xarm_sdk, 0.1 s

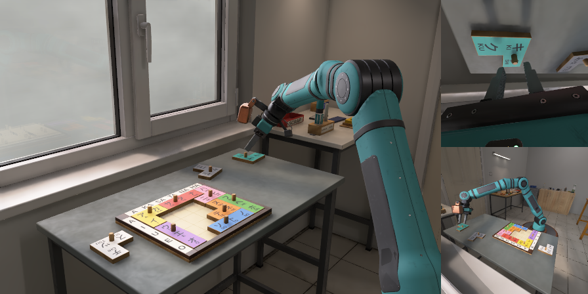R 899 -452 57, 48 28 -83, -50 87 0, 34. Camera -62 665 534, 67 -67 -31, -71 -71 1
arm.set_servo_cartesian([899.4, -451.8, 56.7, -180.0, 33.6, -150.1])
arm.set_gripper_position(259)

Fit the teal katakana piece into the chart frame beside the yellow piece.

arm.set_servo_cartesian([900.0, -450.4, 52.9, -180.0, 33.6, -150.1])
